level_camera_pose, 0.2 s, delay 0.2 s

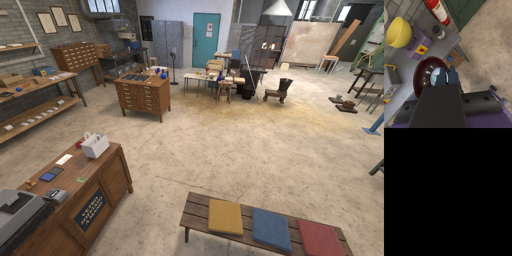R -825 897 -590, -31 70 -64, -64 34 69, 11. Base. Camera 2071, 2 58 81, 100 -3 0
R294724102469570436436534569011 B500500500

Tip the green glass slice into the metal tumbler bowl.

R294724102469570436436534569000 B618522501
